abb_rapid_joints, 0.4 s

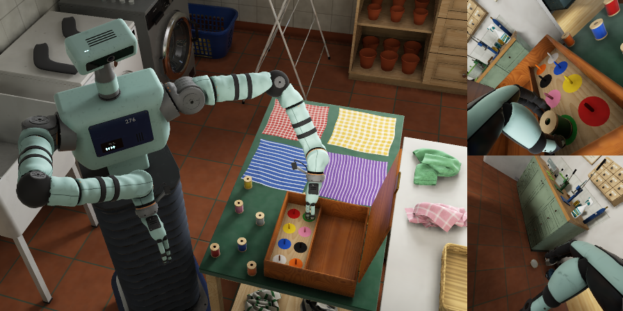R joints 103 33 -99 118 -150 90 -91, 404 5 270, 0 0 -100, 100 0 0, 81, tips 13 -10 103, 18 89 104, 3 90 105. L joints 13 89 -60 79 -22 31 75, 327 549 75, 0 0 -100, -86 50 0, 41, tips 13 -12 105, 18 -66 106, 3 -66 105. Torso joints 366. Base. Camera 1386 -110 1550, -68 25 -69, 39 92 -5
T_ROB_R: MoveAbsJ [102.8,32.7,-99.1,117.5,-150.4,89.7,-90.6], vmax, fine, tool0;
T_ROB_R: g_MoveTo 80.6;
T_ROB_R: Set_thumb [12.6,-10.4,103.3];
T_ROB_R: Set_index [17.8,89.0,104.3];
T_ROB_R: Set_middle [3.4,89.6,105.3];
T_ROB_L: MoveAbsJ [13.1,89.1,-60.3,79.1,-22.4,30.7,75.1], vmax, fine, tool0;
T_ROB_L: g_MoveTo 41.5;
T_ROB_L: Set_thumb [13.0,-12.1,104.5];
T_ROB_L: Set_index [17.9,-66.2,105.7];
T_ROB_L: Set_middle [2.9,-66.1,105.0];
Set_torso [366.1];
Set_base [0.0,0.0,0.0];

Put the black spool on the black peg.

T_ROB_R: MoveAbsJ [102.8,32.8,-99.1,117.6,-150.5,89.7,-90.6], vmax, fine, tool0;
T_ROB_L: MoveAbsJ [13.0,93.2,-60.0,83.0,-21.6,30.4,76.6], vmax, fine, tool0;
T_ROB_L: g_MoveTo 43.6;
T_ROB_L: Set_thumb [13.0,-11.0,104.5];
T_ROB_L: Set_index [17.9,-66.4,105.7];
T_ROB_L: Set_middle [3.9,-67.2,105.0];
